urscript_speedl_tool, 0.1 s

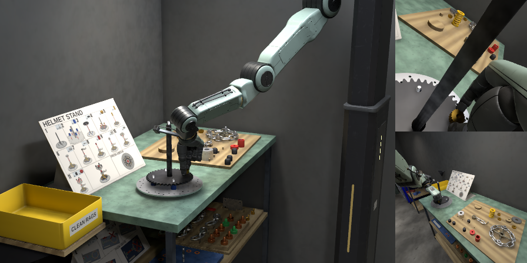R -44 696 1964, -7 100 7, 31 -4 95, 9, tips 20 36 148, 21 75 150, 8 54 76, -13 52 67. Camera 763, 0 27 96, 100 0 0

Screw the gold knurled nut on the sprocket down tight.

speedl(in_tool([0.000, 0.000, 0.000, 0.03, 0.01, -0.29]), a=5)
rq_move(234)
set_thumb([0.000, -0.021, 0.002])
set_index([0.000, 0.000, 0.000])
set_middle([0.000, 0.000, 0.000])
set_ring([0.000, 0.000, 0.000])
